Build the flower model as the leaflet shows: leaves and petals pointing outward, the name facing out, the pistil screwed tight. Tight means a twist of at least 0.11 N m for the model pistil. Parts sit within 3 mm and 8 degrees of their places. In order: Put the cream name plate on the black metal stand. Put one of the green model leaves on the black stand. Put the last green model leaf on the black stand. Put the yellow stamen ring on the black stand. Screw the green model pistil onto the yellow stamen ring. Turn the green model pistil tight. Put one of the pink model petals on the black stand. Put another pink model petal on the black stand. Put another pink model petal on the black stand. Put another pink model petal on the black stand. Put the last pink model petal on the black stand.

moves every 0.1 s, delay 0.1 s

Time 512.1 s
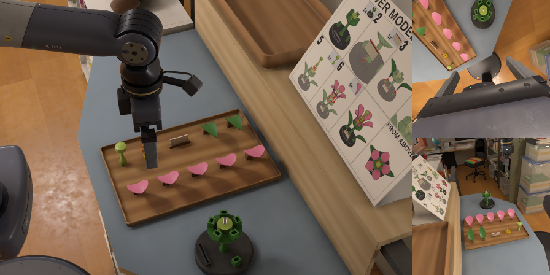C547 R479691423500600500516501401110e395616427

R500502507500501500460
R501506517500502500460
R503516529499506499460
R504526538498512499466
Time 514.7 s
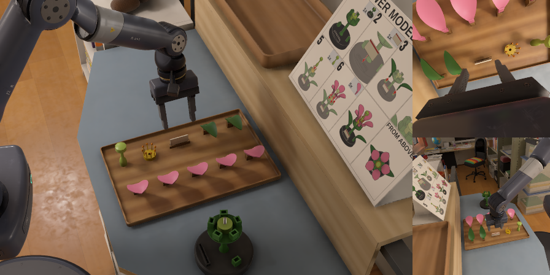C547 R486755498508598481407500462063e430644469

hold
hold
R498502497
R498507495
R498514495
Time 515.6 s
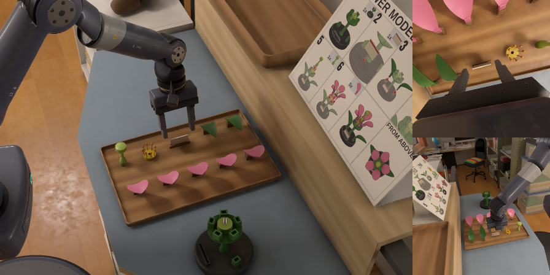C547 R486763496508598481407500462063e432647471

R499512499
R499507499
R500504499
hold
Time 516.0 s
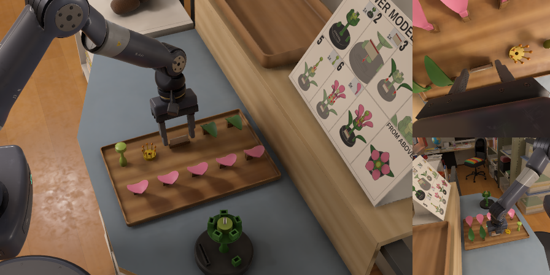C547 R486769496508598481407500462063e434650472

hold
R499499499501501500460
R499499499501501500460
R499499499500500500460
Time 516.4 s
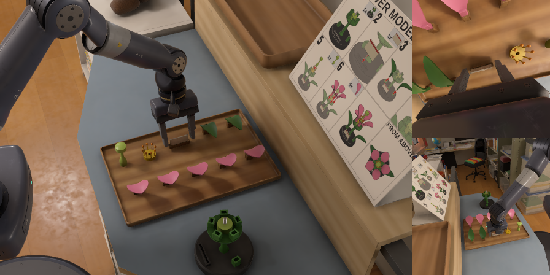C547 R486770496507598481407500463058e435650472

R499499499500500500460
R499499499500500500490
R499499499500500500490
R499499499500500500490
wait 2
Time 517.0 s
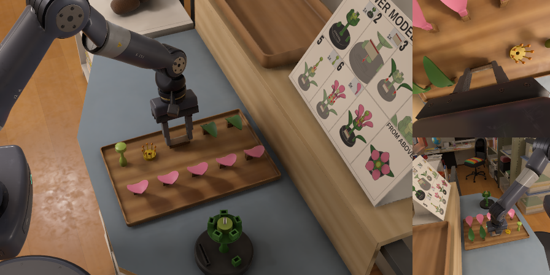C547 R486770496508598481407500463049e435650472

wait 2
R499492499
R500484498
R500474494500498500500
R500468488500495501500
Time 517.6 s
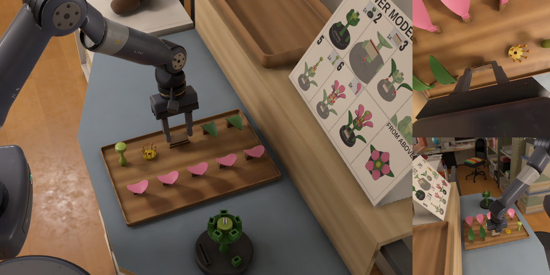C547 R486765496508598481407500463049e433649471

R502466476501490501500
R504470463501484502500
R506478452501477502500
R507487446500472502500
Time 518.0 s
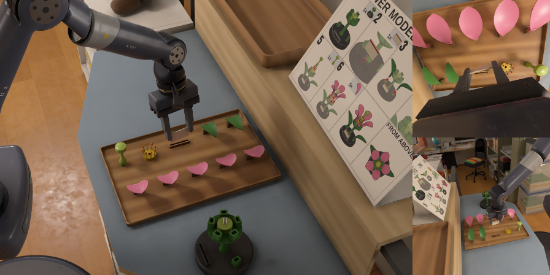C547 R487752484509598484416499445049e429638462

R507491441500469501500
R507494440500468501500
R506494440499468501500
R507494441499468500500
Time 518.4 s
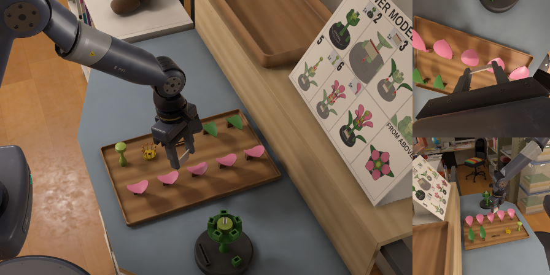C547 R491749459513599490450498414049e426631447

R507495442499468499500
R507495442498468499500
R507496441498468499500
R507498443498469498500
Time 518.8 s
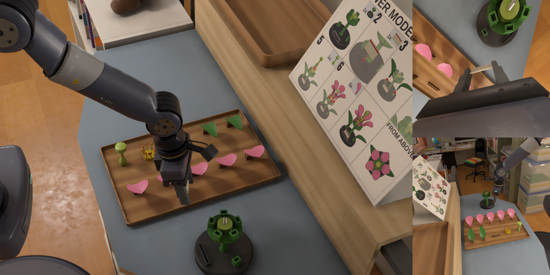C547 R494747434518598497495498400049e425628433

R508505447498473498500
R510514454498479498500
R511524468498486498500
R509529483498492499500
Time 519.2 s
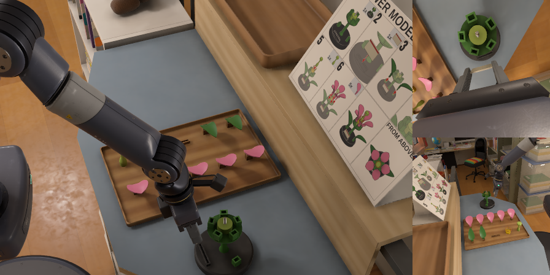C547 R498751412521598502531495405049e428630421

R507525494499496499500
R505518498
R502509500
hold
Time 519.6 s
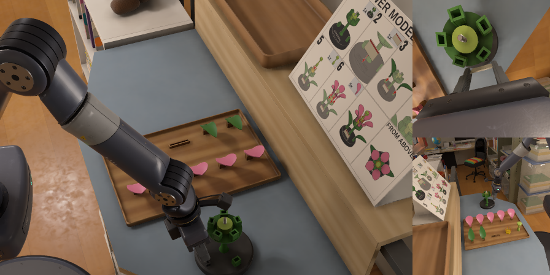C547 R501761409522598502535494407049e435637417

hold
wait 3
R499500501
hold
hold
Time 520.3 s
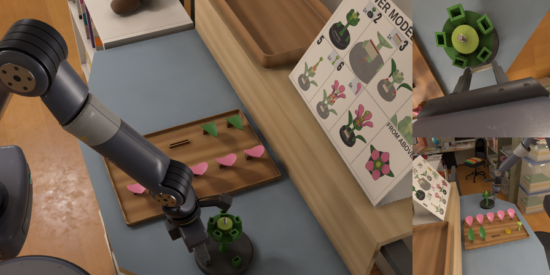C547 R501761410522598502535494407049e436637418

hold
R501500502
R503501503500499501500
R503502503
R503502503
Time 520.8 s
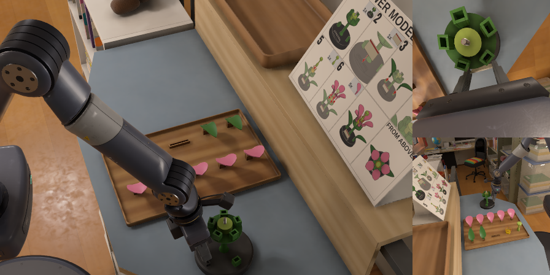C547 R502761411521598502536494407049e437638418

hold
hold
hold
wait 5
R499501499501500500500
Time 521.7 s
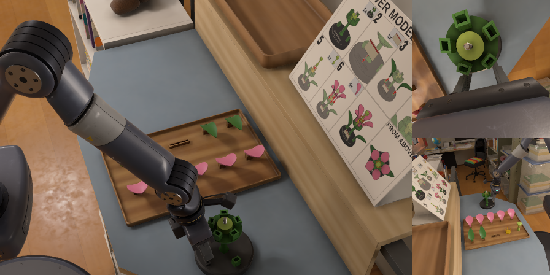C547 R503762411521598502536494407049e438639418

R500503499
R500503499
R499502499
R499501500
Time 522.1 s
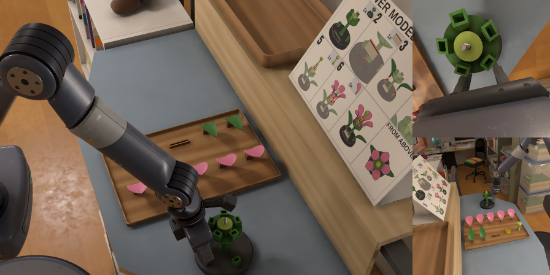C547 R503763411521598503536495407049e438639418

hold
R501500501
hold
R501501500
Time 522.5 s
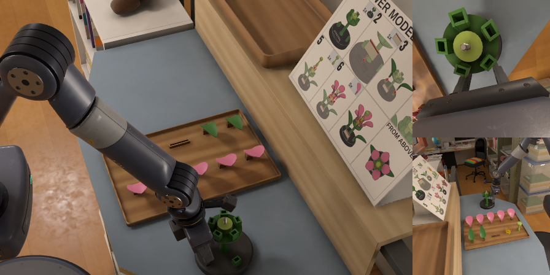C547 R503763411521598503536495407049e439640418

hold
R500500500
R499501500
R499501501
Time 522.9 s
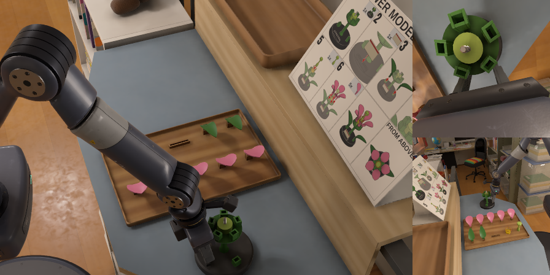C547 R503764411520598503536495407049e439640418

R498501501
R498501501
R498501502
R498501502
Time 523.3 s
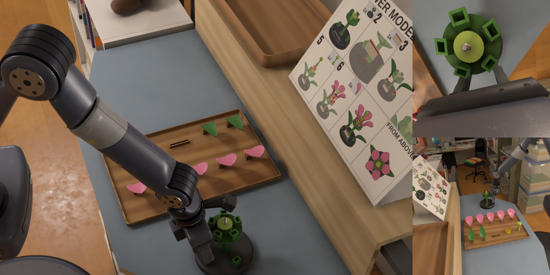C547 R503764411521598503536495407049e439640418

R499501501502500501500
R499501500503500501500
R499502500504500501500
R500502499504500501500
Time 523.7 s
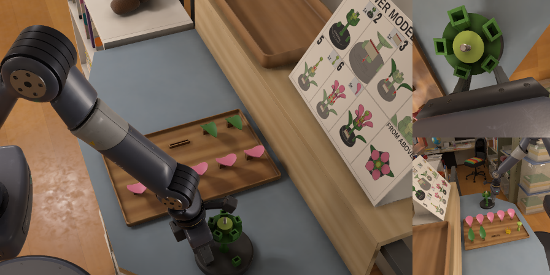C547 R503765411520598505536497407049e439640417

R500502499504500502500
R500501499
R499501499
R499501500
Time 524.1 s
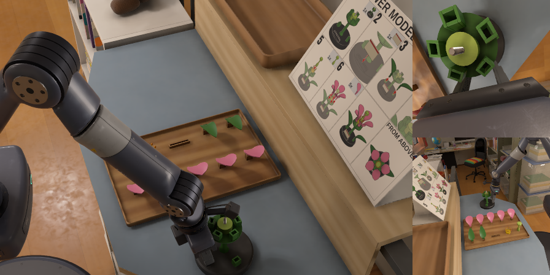C547 R503766411518598510536502407049e440642416

hold
hold
R499500500500500500510
R499500500500500500509
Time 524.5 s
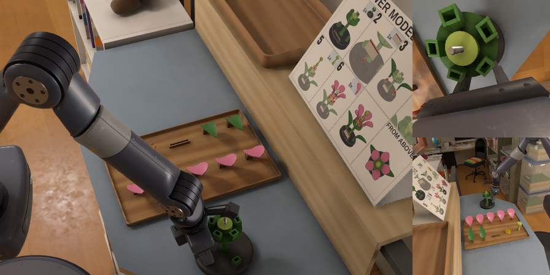C547 R503766411518598509536502407049e440642416

hold
hold
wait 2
R498492499
R496483498
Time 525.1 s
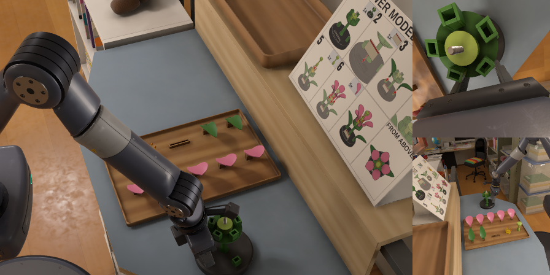C547 R503766411518598509536502407058e441642416

R494471497
R492463498
R491456503500501500500
R492457512500502501500
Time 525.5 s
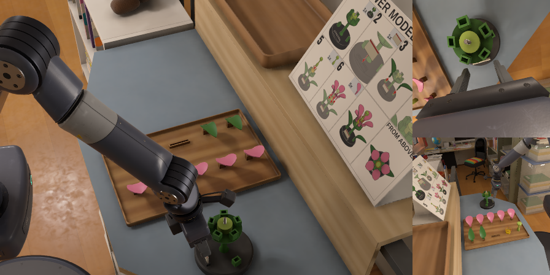C547 R501752411518598509536502407058e433635416

R495466529501508502500
R498479545503515504493
R501494556504523506500
R503504561504531507500
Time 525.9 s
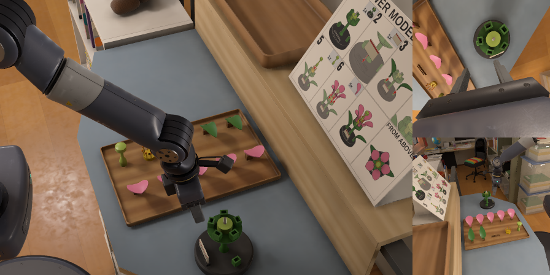C547 R499740425516598509520506402058e425628423

R504509562504535507500
R504509563504536507500
R504509564503537507500
R503509563503537508500
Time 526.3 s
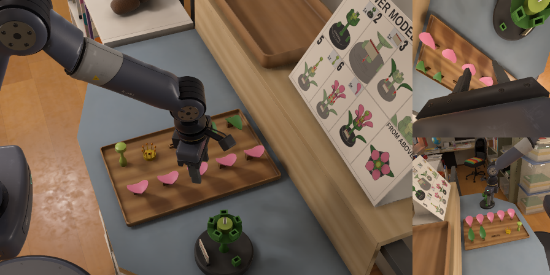C547 R501744453509599507468509406051e430631436

R503509564502537507500
R504509562501535507500
R504509562501534506500
R504510561500532506500
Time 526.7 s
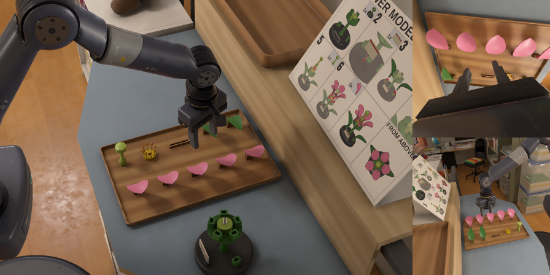C547 R503748481501600505423504436051e436640450

R503511553500523504500
R503512543501514502500
R501513527501507501500
R500513512
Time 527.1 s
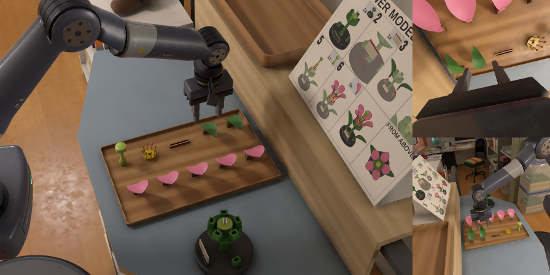C547 R504753502497600505408499462051e441651463

R500508503
R500502500
hold
R499499499
hold
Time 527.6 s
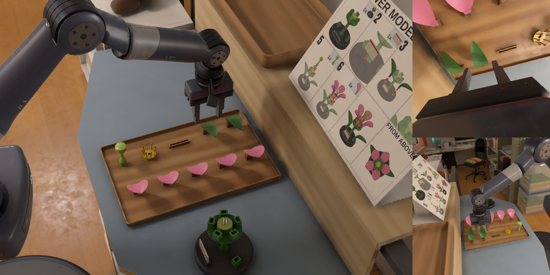C547 R504757504497600506407499462051e442655465

hold
hold
R499499498
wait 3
R499502499500500499500
R500505499
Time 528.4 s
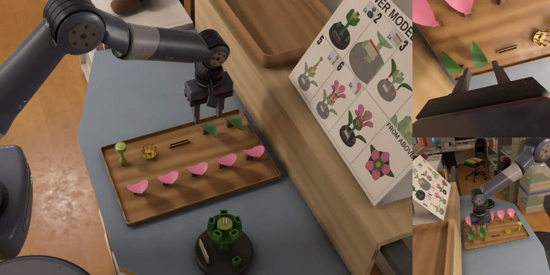C547 R504757504497600506407499462051e442654465

R499510499500500499500
R499513499
R499513499
R499510499
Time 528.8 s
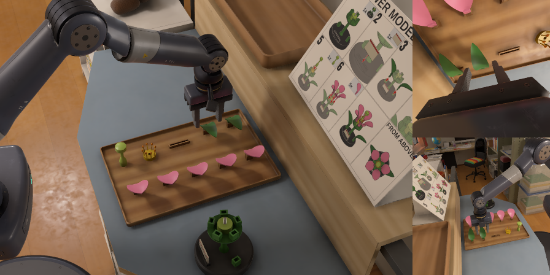C547 R504761504498600505407500463051e443656466

R500506499
R499503499
hold
hold
